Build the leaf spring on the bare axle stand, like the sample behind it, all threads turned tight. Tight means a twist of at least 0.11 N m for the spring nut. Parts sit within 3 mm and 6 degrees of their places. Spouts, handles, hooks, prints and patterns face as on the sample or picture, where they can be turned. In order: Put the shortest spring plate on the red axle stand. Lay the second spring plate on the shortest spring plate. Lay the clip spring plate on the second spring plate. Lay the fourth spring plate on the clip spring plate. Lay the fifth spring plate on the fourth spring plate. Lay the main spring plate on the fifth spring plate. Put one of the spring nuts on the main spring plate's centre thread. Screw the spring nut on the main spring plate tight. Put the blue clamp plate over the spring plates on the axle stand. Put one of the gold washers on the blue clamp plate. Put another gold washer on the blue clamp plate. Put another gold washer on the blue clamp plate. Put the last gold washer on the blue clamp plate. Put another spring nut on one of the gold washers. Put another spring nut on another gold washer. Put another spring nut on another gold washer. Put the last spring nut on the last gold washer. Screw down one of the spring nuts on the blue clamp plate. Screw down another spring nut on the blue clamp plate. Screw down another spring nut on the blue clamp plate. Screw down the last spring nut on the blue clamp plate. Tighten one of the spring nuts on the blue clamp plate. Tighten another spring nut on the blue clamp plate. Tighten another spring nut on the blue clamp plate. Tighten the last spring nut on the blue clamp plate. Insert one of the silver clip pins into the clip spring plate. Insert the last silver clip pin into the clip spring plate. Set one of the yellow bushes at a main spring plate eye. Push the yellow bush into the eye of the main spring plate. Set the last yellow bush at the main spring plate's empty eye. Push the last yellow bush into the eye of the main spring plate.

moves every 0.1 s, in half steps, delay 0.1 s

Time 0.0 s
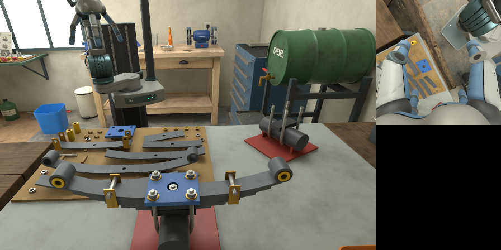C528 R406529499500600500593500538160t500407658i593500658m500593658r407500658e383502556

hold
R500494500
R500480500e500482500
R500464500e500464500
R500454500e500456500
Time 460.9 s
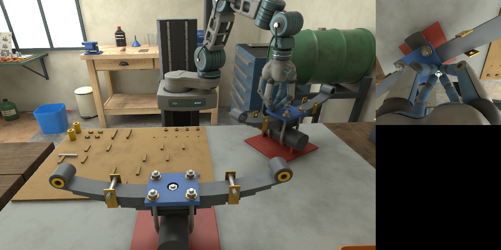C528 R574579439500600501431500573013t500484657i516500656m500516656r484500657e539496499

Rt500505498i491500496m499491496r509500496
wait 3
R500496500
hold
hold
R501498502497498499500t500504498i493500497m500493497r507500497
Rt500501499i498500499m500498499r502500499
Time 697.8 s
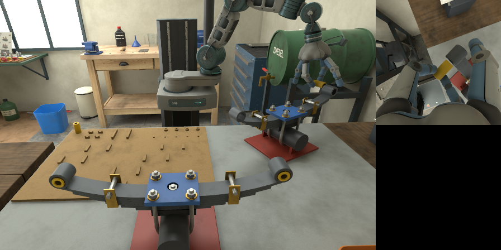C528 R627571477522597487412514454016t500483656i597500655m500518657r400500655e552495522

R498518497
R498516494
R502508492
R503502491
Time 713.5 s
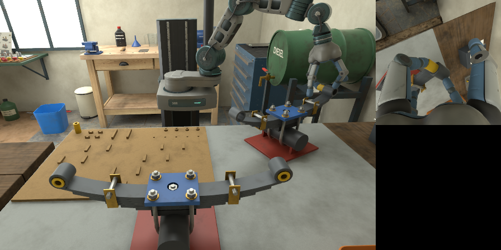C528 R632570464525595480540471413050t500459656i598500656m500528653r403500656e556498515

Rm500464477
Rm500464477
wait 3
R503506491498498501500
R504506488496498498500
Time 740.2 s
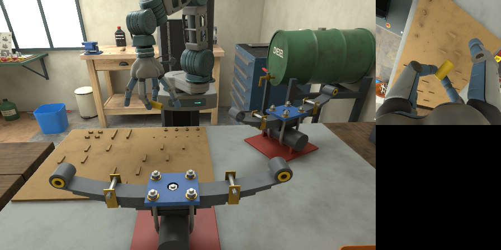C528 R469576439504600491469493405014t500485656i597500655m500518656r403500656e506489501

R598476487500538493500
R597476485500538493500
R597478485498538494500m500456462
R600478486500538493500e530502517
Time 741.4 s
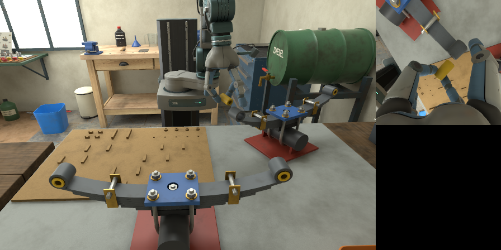C528 R528568428506599487412499453014t500485656i597500655m500518656r403500656e522490507

R501508497
hold
hold
hold
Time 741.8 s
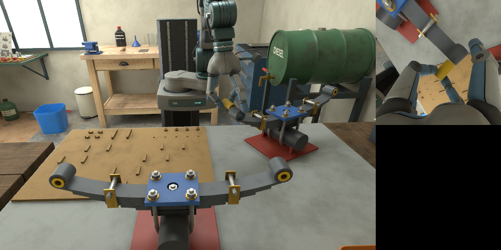C528 R529571427507599487411500454014t500485656i597500655m500518656r403500656e522490506

hold
R498508501493500497500
R498516501487500494500
R498520504484500494500
R499518503486500493500
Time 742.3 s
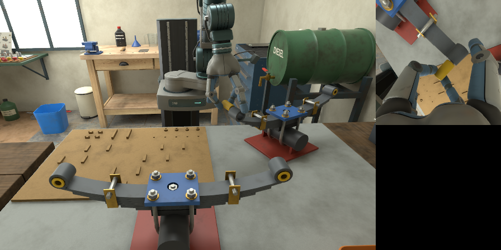C528 R529573427509598482411500454014t500485656i597500655m500518656r403500656e522490508

R502512499490500495500
R504506495493500497500
R505502492
R503502491
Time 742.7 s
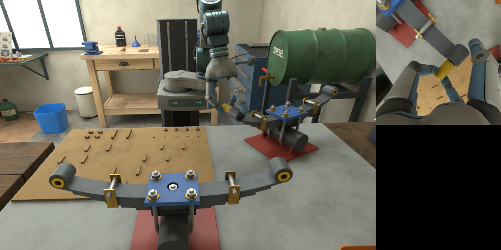C528 R530575426513596474411499454014t500485656i597500655m500518656r403500656e522489511

R503500493
hold
hold
hold
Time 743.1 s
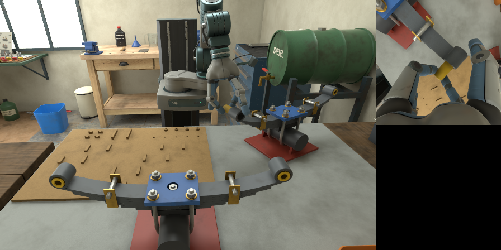C528 R530575425513596474411500454014t500485656i597500655m500518656r403500656e522490510

hold
R501500497
R503500493
R503500491
R503500491t500528481m500455461
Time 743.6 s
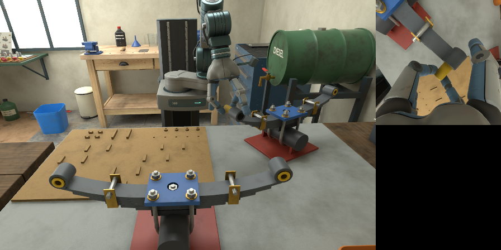C528 R531575424513596474411499454014t500485656i597500655m500518656r403500656e522490509

hold
R502500499
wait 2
Rt500515492m500474484
Rt500501500m500501500
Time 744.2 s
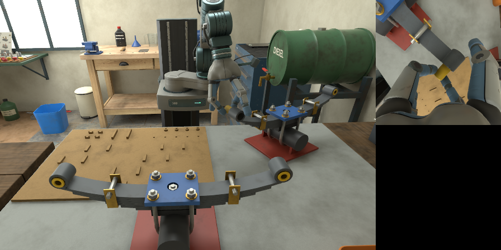C528 R531575423513596474411499454014t500485656i597500655m500518656r403500656e522490508

Rt500498500m500502500
Rt500496500m500504500
Rt500489500i508500496m500508500r492500496
Rt500487500i514500492m500510500r486500492
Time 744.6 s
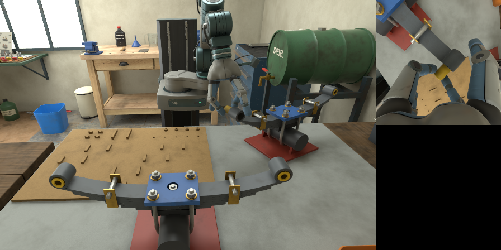C528 R531575423513596474411499454020t500482656i597500655m500521657r403500656e522490508

Rt500491501i519500488m500507501r481500488
Ri515500490r483500489
Ri510500493r487500491
Ri506500496r491500493
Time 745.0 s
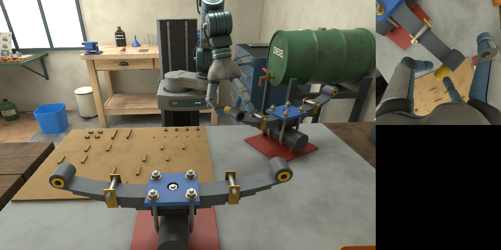C528 R531575423513596474411499454040t500470657i614500646m500530657r386500646e522490508

Ri505500497
Ri505500496r497500497
Ri504500496
hold
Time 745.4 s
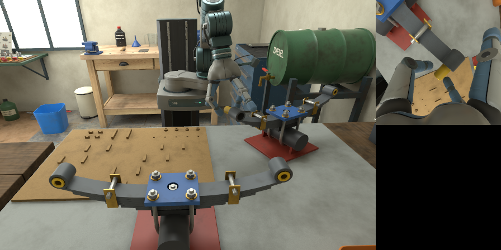C528 R531575423513596474411499454040t500470657i622500640m500530658r377500639e522490508

hold
R500494500503500501500t500488500m500512500
R500484500504500502500t500477500m500523500
R499470498505496504500
R500458500507486507500
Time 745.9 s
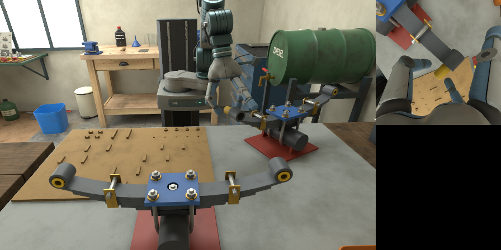C528 R531574423512596475411499454059t500460658i624500638m500538658r376500638e522490508

R499460498503464512500
R501468497498442516500
R502478496494424516500
R503486491492416517500
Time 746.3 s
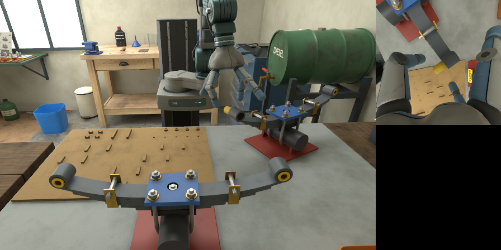C528 R531566423510597480426493433086t500447657i624500638m500552658r376500638e521490507

R506492487492414517500
R508496483492414517500
R507500481492414517500e504506481
R507502481492418517500
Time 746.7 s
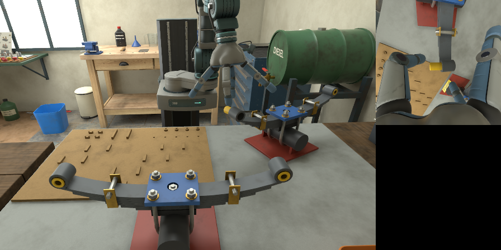C528 R533564420510597480481482403086t500447657i624500638m500553658r376500638e520490504

R508502483491428515500
R506502484493442512500
R503502491495462508500
R502502496498480504500
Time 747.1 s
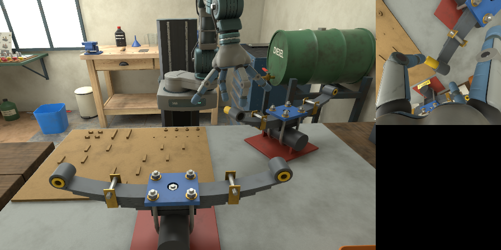C528 R534564417510598480536478409086t500447657i624500638m500553658r376500638e521491500

hold
hold
hold
hold
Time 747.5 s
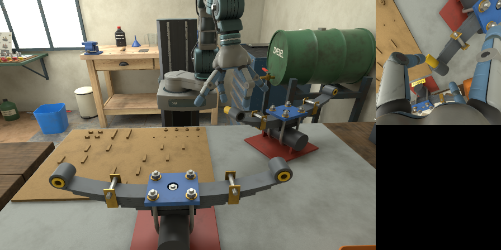C528 R534564416510598480544478413086t500447657i624500638m500553658r376500638e521491500

hold
R499516498496500498500
R499532498493500497500
R500534500493500497500
R500528500
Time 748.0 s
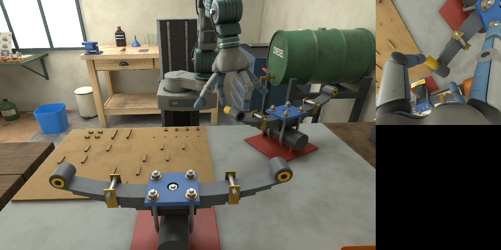C528 R534568416511597478544475413086t500447657i624500638m500553658r376500638e521491500

R500516500500500500500
hold
hold
hold
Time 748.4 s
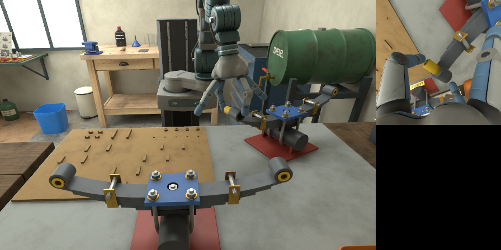C528 R534572416512597477544474414086t500447657i624500638m500553658r376500638e521491500

Rt500505500m500495500
hold
Rt500505500m500495500
Rt500505500m500495500
Rt500505500m500495500
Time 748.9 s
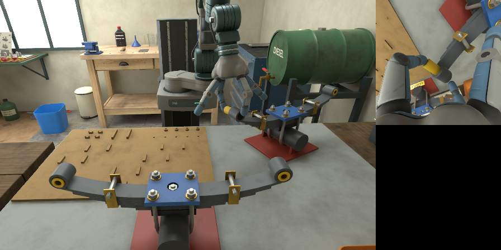C528 R534572416512597477544474414078t500452657i624500638m500549658r376500638e521491500

Rt500505500m500495500
Rt500505500m500495500
Rt500505500m500494500
Rt500505500m500500499
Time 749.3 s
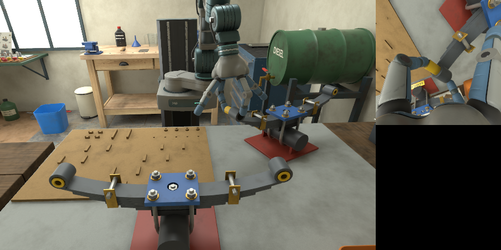C528 R534572416512597477544474414067t500458657i624500638m500544658r376500638e521491500

Rt500505500m500500499
Rt500505500
Rt500505500
Rt500505500m500500501
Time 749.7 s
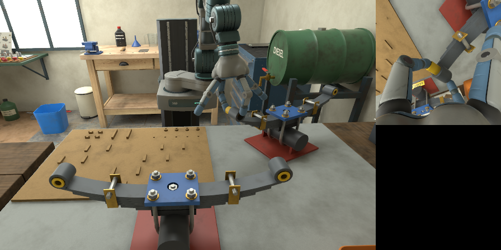C528 R534572416512597477544474414062t500464657i624500638m500544657r376500638e521491500

Rt500505500m500500501
Rt500505500m500500501
Rt500505500m500500499
Rt500505500m500500499
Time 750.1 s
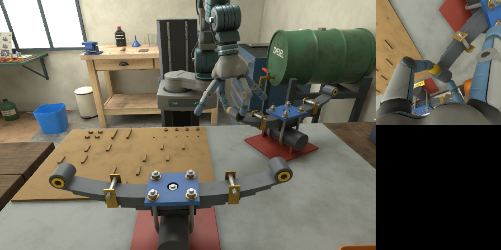C528 R534572416512597477544474414056t500469657i624500638m500545658r376500638e521491500

Rt500505500
Rt500505500
Rt500505500
Rt500505500
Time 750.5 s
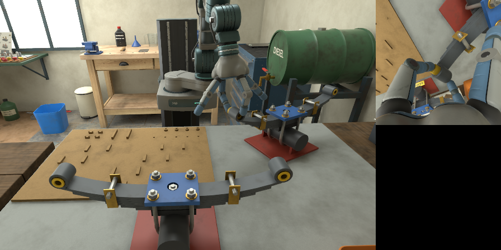C528 R534572416512597477544474414051t500475658i624500638m500545657r376500638e521491500

Rt500505500
Rt500505500
Rt500505500
Rt500506500
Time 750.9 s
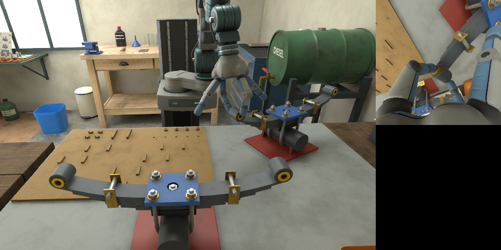C528 R534572416512597477544474414045t500481658i624500638m500545657r376500638e521491500

Rt500506500
Rt500506499
Rt500502498m500496499r500500501
Rt500504496i498500502m500491498r504500504
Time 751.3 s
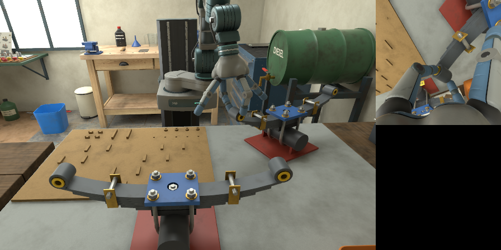C528 R534572416512597477544474414039t500487658i624500638m500545657r376500638e521491500

Rt500504497i493500506r507500506
hold
Rt500505497i493500506m500491498r507500505
Rt500506497i493500505m500489498r507500505
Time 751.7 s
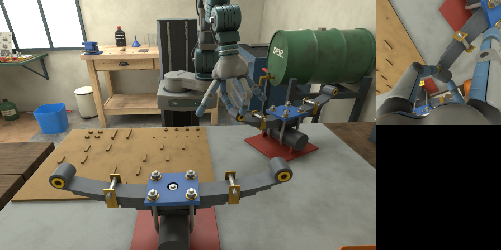C528 R534572416512597477543474414037t500487657i619500643m500543657r382500643e521491500

Rt500507496i493500505m500487497r507500505
Rt500508496i493500505m500486497r507500505
R498498501503500501500t500507497i493500505m500488497r507500505
R500496500507500503500t500506498i493500505m500490498r507500504
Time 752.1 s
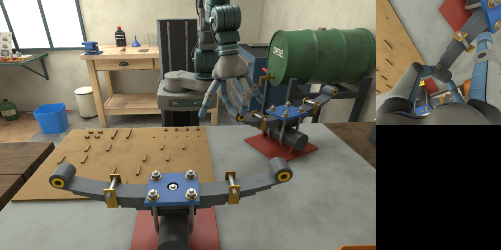C528 R534572416512597477543474414036t500488656i611500648m500543657r389500648e521491500

R500494500508500505500t500507497i495500503m500488497r507500504
Rt500508496i499500500m500486497r506500503
Rt500506497i502500499m500492498r506500503
Rt500505498i499500500m500494499
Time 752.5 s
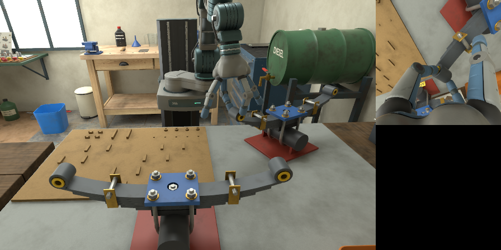C528 R534571416510598481544478413036t500487657i605500653m500542657r397500653e521491498

Rt500504498m500495499
R500498500i501500499r499500500
R501500497497500499500t500504498i499500500r497500498
R501500494496500498500i498500501m500494499
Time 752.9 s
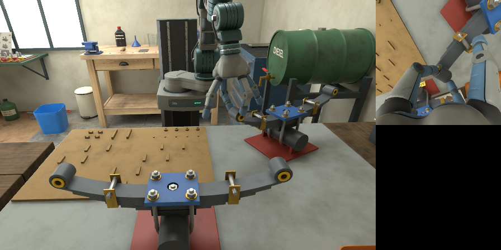C528 R534571416510598480544478413037t500487658i605500652m500543657r400500655e521491498

R503498493496500498500i498500501m500495499r497500498
Rt500505498m500494499
Rt500506497m500495499
Rt500507497i498500501m500493499r501500501
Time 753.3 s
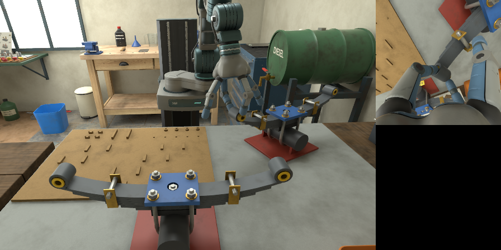C528 R535571415511597478543476413033t500487657i604500653m500539657r397500653e521491499

Rt500508496i496500502m500492498r503500502
Rt500509496i495500502m500491498r504500502
Rt500504498i499500501m500496499r501500501
Rt500499500i503500499m500501500r498500499
Rt500497500m500503500
Rt500496500m500505500
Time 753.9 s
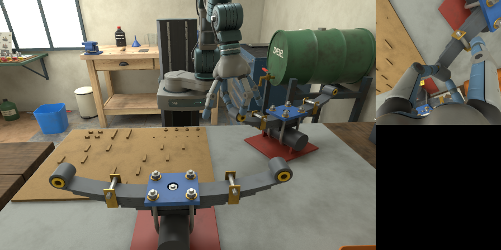C528 R535571415511597478543475413034t500486658i602500654m500539657r398500654e521491499

Rt500484499i506500496m500511500r493500496
Rt500472498i511500493m500513500r487500491
Rt500475499i516500489m500508500r486500490
Rt500486500m500500501r486500490
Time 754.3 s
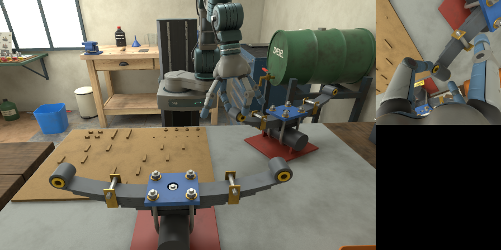C528 R535571414511597478543476413065t500466657i610500649m500550657r390500649e521491499

Ri508500493m500494501r490500492
Ri506500495m500491501
Ri504500496r496500497
Rm500496500
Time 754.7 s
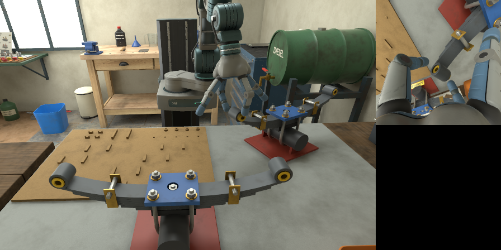C528 R535571414511597478543476413068t500457657i622500640m500544658r378500639e521491498

Ri502500498
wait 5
R502500499
R502500496503500501500
R503500493507500503500
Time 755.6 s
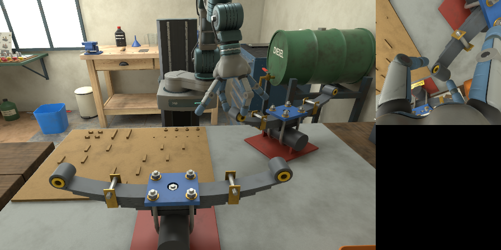C528 R535571414511597478543476413066t500457657i624500638m500543658r376500638e521491498

R503500493507500503500
R503500493507498503500
R501500494507500503500
R501500494507500503500
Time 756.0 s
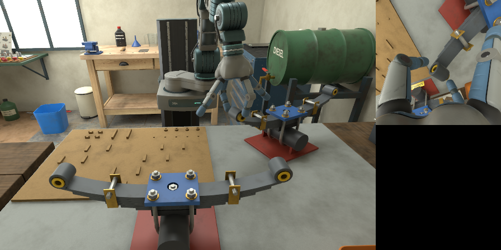C528 R536571413509598483544481413066t500457657i624500638m500543658r376500638e521492494

R504500495505500504500
R504500495506500506500
R503500493508500505500
R503502493509500503500
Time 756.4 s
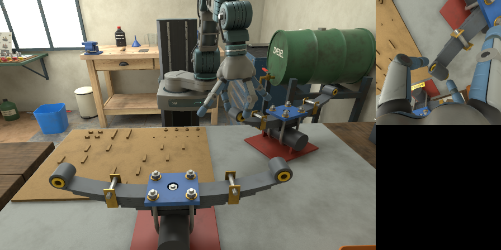C528 R536571412506599487545486412066t500457657i624500638m500543658r376500638e522494491

R501504494509500503500
R501506497508500505500
R502508499508500505500
R500508500510500505500
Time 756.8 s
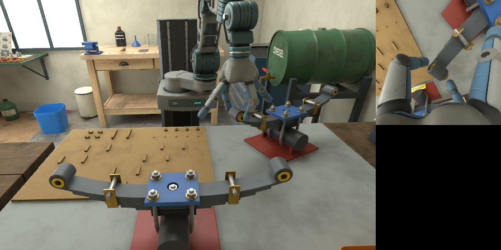C528 R537572411503600494545493411066t500457657i624500638m500543658r376500638e523496486

R498508501509500503500
R498506501505500504500
hold
hold
